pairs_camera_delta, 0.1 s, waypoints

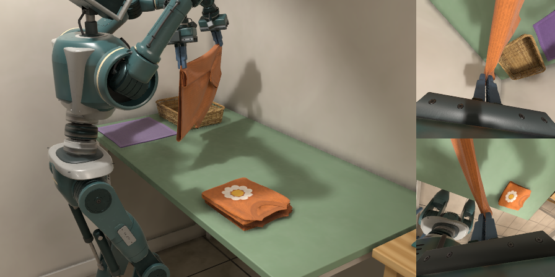R -88 -249 1686, 8 99 15, 94 -3 -33, 4. L 46 -397 2063, 25 73 63, -93 1 36, 5. Base. Camera 1579, -1 -93 -36

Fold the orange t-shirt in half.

R: position x=-1 y=+0 z=+1 grip=+1 | L: position x=-1 y=+0 z=+2 rotation rx=-0.2 ry=+0.0 rz=+0.2 grip=-5 | base forward=+0 left=+0 turn_left=+0.0
